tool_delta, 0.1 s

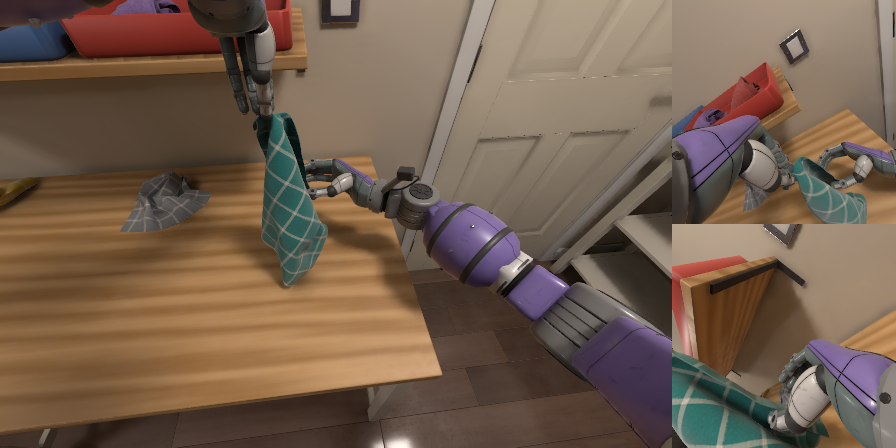R -67 345 408, -96 0 -27, -27 0 96, 41, tips 15 19 124, 21 75 125, 4 75 125, -12 76 121. L -94 168 358, -1 100 2, 23 2 -97, 0, tips 15 -38 125, 20 -52 126, 4 -46 123, -12 -47 122. Base. Head -6 49. Camera 1320, 0 75 66, 100 0 0

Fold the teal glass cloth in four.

R497501500499500500500t500500500i500500500m500500500r500500500 L500500500t503468485i499521491m500504498 B500500500 E500499
